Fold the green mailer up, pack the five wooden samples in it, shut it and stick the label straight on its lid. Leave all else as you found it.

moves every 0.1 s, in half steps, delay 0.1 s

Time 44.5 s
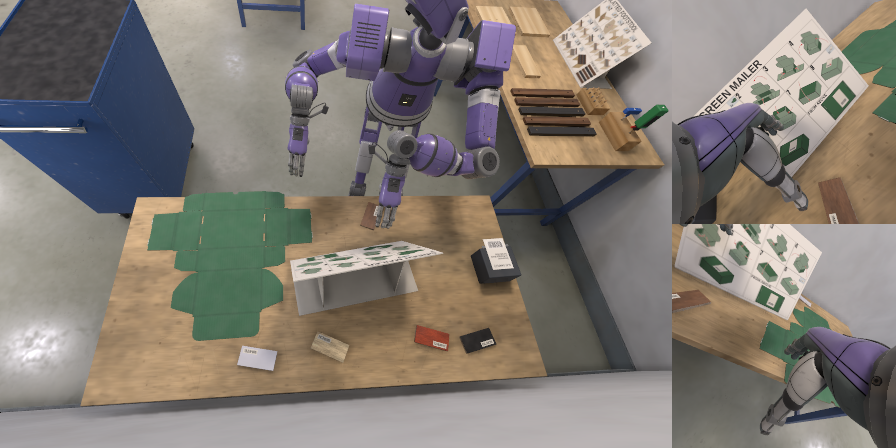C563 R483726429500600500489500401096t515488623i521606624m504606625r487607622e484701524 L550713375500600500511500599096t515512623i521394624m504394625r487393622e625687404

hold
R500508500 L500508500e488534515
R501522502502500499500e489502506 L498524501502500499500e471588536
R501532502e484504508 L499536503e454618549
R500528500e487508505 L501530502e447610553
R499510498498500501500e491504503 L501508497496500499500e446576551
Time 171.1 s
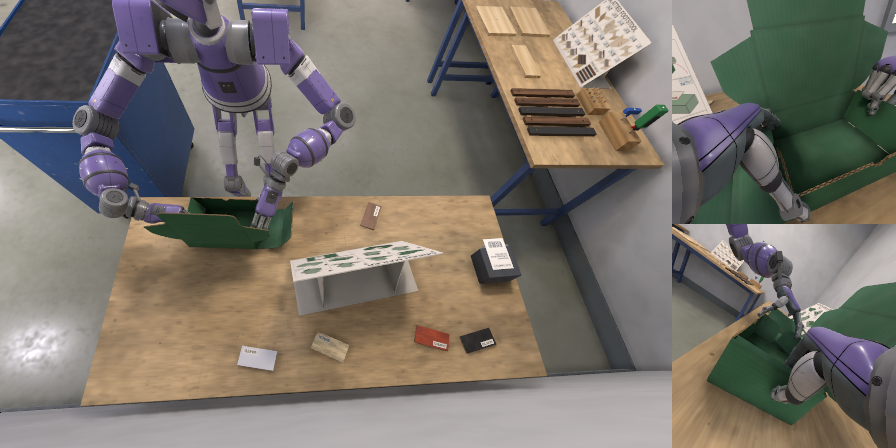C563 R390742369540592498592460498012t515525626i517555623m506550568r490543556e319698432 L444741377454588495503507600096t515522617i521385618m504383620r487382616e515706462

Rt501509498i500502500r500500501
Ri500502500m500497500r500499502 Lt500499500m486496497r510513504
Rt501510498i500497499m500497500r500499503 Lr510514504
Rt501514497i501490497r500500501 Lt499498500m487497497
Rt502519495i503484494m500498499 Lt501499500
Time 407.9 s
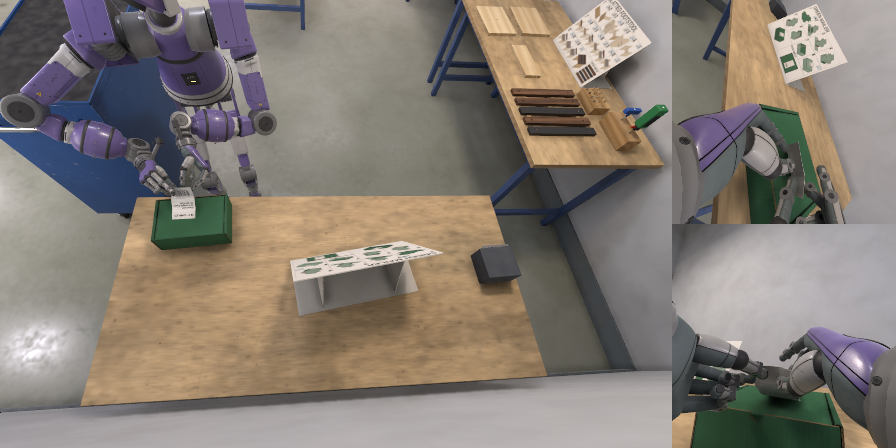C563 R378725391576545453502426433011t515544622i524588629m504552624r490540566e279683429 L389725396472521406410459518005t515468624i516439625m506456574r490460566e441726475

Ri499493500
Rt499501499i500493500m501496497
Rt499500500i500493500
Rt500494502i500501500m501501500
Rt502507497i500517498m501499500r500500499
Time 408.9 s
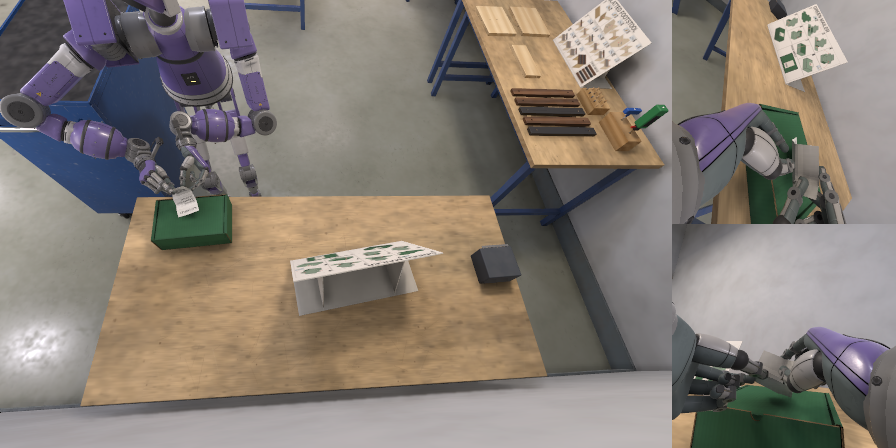C563 R378725391576545453502426433000t520559616i523587628m507547621r490540563e279683429 L389725396472521406410459518005t515468624i516439625m506456574r490460566e441726475

Rt496501500i500501499m499500501r500500497
hold
Rt497502500i500500499m500500501r500501497
Ri500499500m500499500
Rt498503499i500498500m500498500r500501498
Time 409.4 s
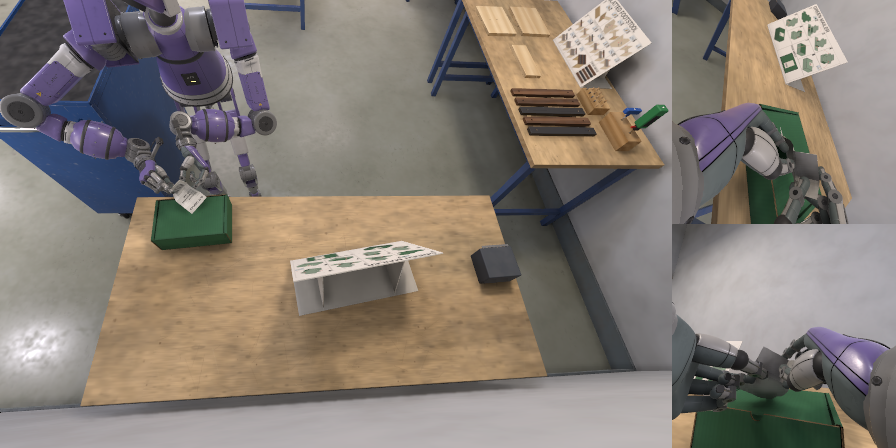C563 R378725391576545453502426433000t520560616i523586627m505543620r490541558e279683429 L389725396472521406410459518005t515468624i516439625m506456574r490460566e441726475

Rt498503498i500497500r500501499
Rt498504498m500497499r500501499
Rr500501499
hold
hold
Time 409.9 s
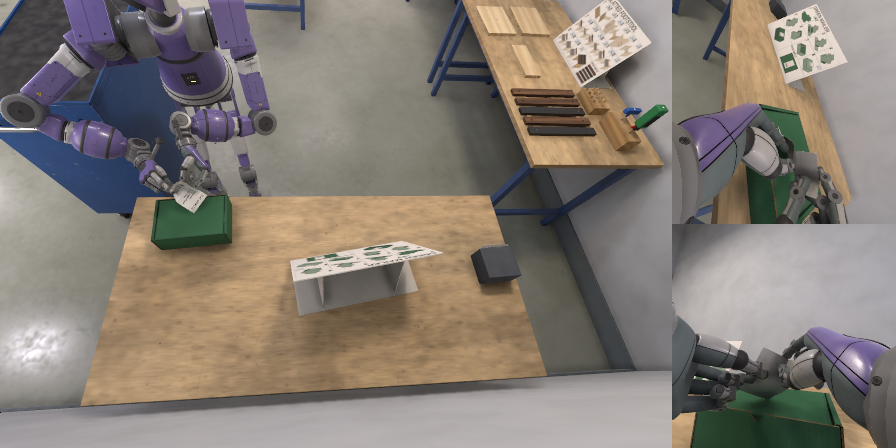C563 R378725391576545453502426433000t521560616i524585627m506543621r490542556e279683429 L389725396472521406410459518005t515468624i516439625m506456574r490460566e441726475

R499492498t496503499m499497499 L503498508
R501484496 L504496518
R502476493t496502499i499499499m499498499 L508492529e504510524
R502470489t497502499 L513486536e502516540
R503466486m500498499 L517484541e500518547
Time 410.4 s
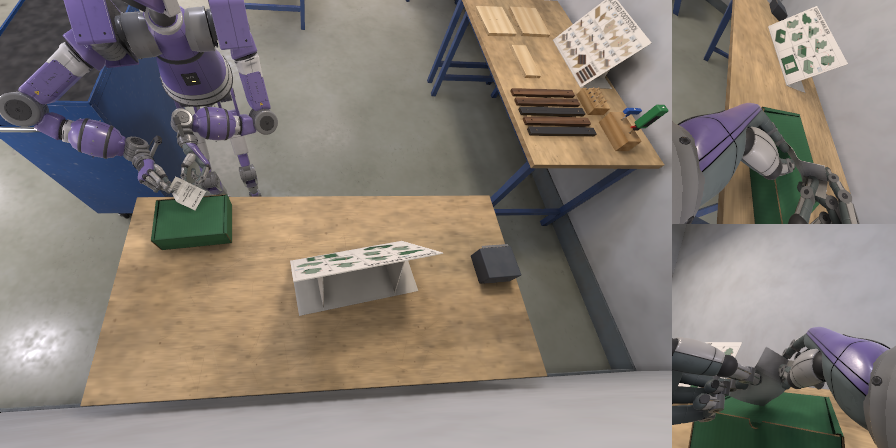C563 R378722390576545453502426433000t520560617i523584627m505543621r490543556e278681429 L390724399472521406410459518005t515468624i516439625m506456574r490460566e442728478

R503464484t497500501i500501500m500499500 L521484539e501516549
R502472487t497498502i500502500m500499501 L520486531e502512542
R502482489t496496503i501503500m500500501 L514490522e502506529
R502490493t496484504i501503500m501513502 L509496512e502502516
Rt496483504i500503500
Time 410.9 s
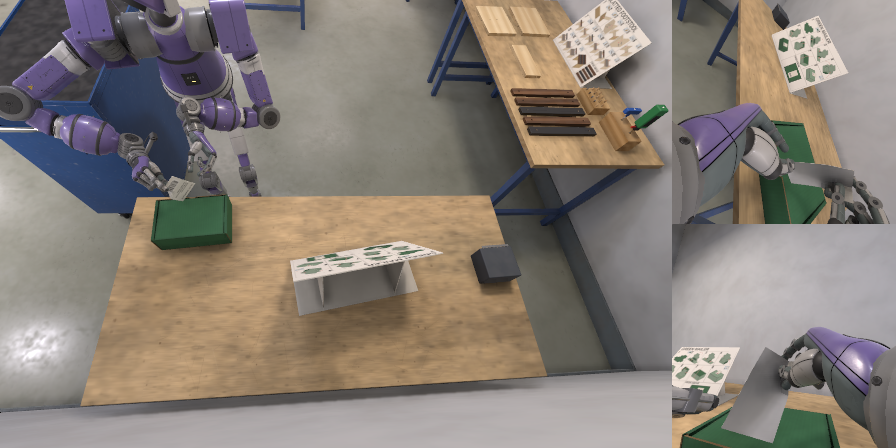C563 R379714386576545453502426433000t519559619i523586626m505542622r490543556e276677429 L394720408472521406410459518005t515468624i516439625m506456574r490460566e443731489

Rt496485503i500503500m501512502
Rt498496500i500499500m500504501
R499500498500502500500t500505497i500497500m500498499 L500498500t500503500i499497500
R503496490494504502500i500496500 L505498496496504495500
R508492482485506505500t500507499m500493499 L511498494490510489500
